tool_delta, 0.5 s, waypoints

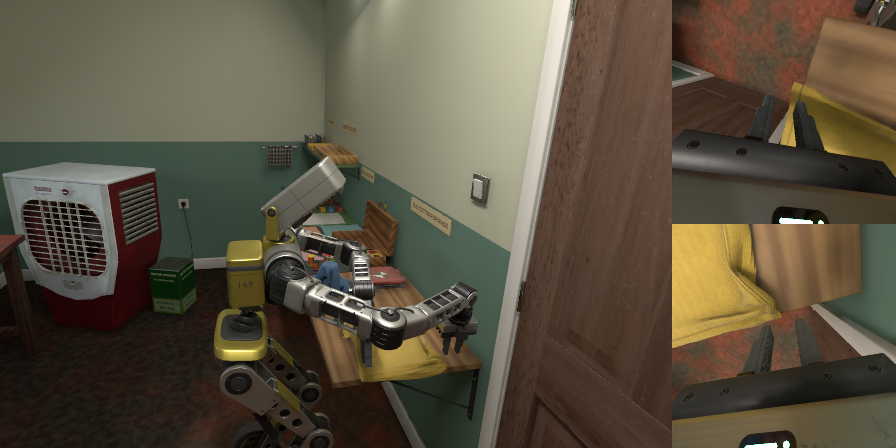R 377 749 1082, -1 99 16, 98 -2 19, 28. L 110 754 1023, 7 95 -32, -19 33 93, 25. Base. Camera 1570, 1 31 95, 100 -3 0

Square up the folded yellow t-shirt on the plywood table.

R487499472501520516503 L484522438492503527503 B500500500
